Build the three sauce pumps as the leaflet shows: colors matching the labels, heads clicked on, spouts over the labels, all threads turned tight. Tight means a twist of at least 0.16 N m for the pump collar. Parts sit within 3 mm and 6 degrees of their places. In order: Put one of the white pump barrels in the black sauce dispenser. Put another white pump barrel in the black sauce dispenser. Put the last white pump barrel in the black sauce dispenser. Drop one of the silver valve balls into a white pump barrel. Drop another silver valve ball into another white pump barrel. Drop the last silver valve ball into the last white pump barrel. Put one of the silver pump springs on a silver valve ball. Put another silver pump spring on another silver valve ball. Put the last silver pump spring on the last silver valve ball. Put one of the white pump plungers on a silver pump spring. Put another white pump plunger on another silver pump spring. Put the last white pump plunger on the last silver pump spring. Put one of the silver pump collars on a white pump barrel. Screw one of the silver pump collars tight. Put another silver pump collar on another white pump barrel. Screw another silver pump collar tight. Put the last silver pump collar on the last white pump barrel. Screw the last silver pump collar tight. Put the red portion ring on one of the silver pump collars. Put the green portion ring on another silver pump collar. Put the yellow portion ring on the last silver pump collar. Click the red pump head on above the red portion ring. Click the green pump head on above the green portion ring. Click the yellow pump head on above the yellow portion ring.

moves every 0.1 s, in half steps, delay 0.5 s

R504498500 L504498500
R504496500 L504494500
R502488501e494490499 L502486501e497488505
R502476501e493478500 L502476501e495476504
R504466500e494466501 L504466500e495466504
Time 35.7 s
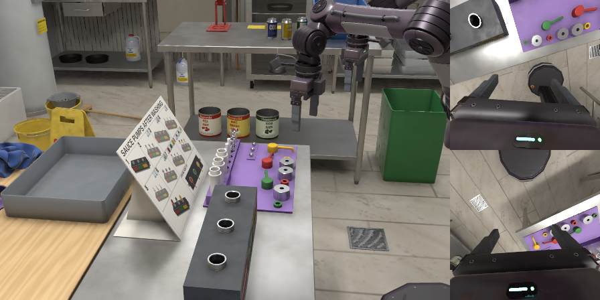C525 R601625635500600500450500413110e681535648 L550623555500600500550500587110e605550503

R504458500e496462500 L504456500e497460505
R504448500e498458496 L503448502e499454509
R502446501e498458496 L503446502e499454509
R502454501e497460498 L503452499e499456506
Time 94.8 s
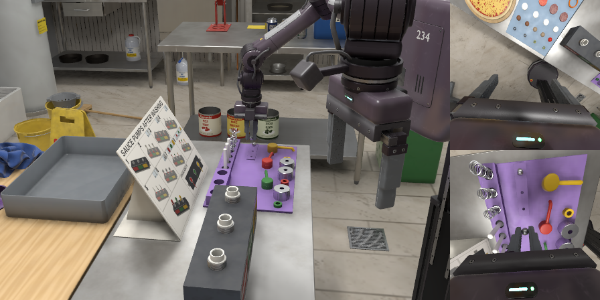C525 R516671631500600500599500485014e575555628 L542575390500600500469500595110e617502396

R487482393
R488482394
R488482394
R487482393
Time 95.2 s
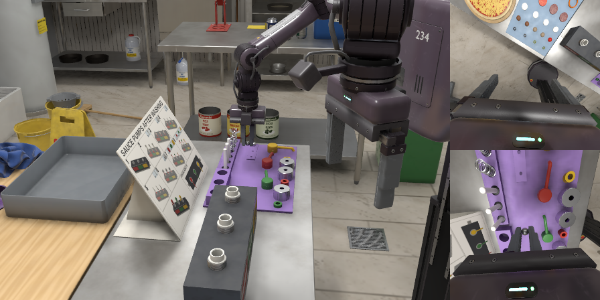C525 R513666605500600500599500485014e571556627 L542575390500600500469500595110e618502396

R488482394e427510462
R488482394e424506453
R485482394e424502448
R487484396
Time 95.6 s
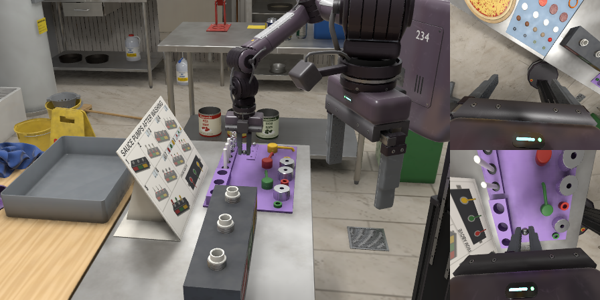C525 R510663585500600500599500485014e560559623 L542575390500600500469500595110e618502396

R487482396
R487482396
R488482394
R488484394e439500413
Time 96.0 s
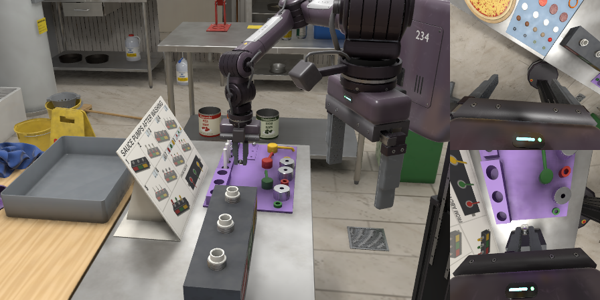C525 R506659561500600500599500485014e545560614 L542575390500600500469500595110e618502395

R487484396e441480402
R487484396e449474400
R486488397e459490399
R487504400e470506401
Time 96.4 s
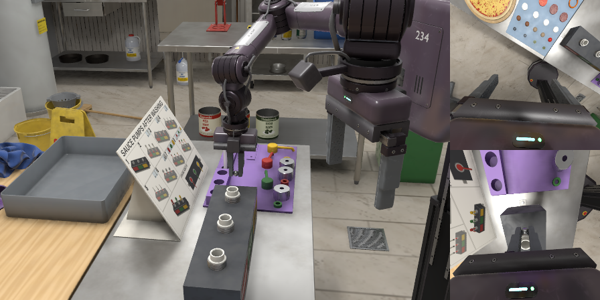C525 R503656538500600500599500485014e530562599 L542575390500600500469500595110e618502396

R490520409
R494532442
R497534475
R499522497
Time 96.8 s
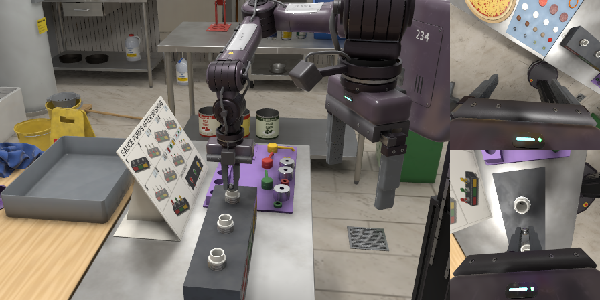C525 R499653511500600500599500485014e519558578 L542575389500600500469500595110e618502395

hold
hold
hold
hold
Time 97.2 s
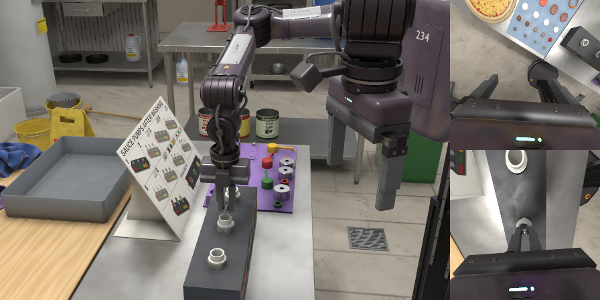C525 R497658497500600500599500485014e516562563 L542575389500600500469500595110e618502395

hold
R502498504
R501498506
hold
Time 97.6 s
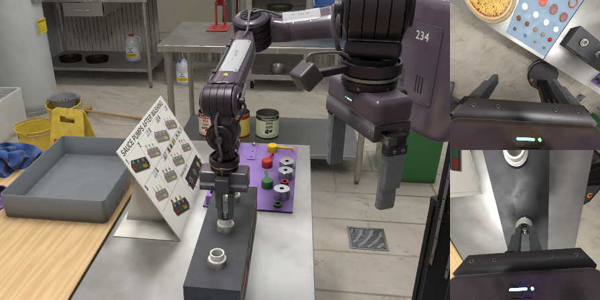C525 R497660497500600500599500485014e516563563 L542575390500600500469500595110e618502395

hold
hold
R502498501500500500513
hold
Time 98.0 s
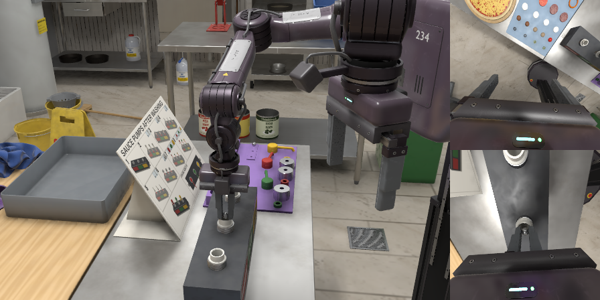C525 R497660498500600500599500485014e516563563 L542575389500600500469500595110e618502395

hold
hold
R502500504
hold
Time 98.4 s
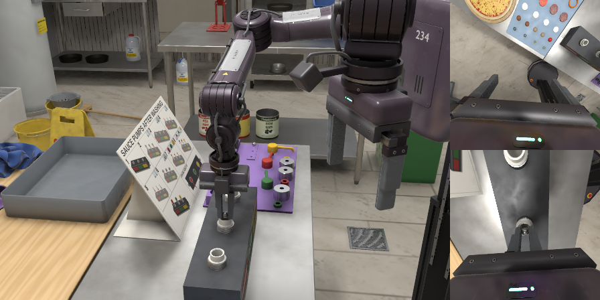C525 R497660498500600500599500485014e516563563 L542575389500600500469500595110e618502395

R502496504500500500505
R503480507
R504466517
R509462550
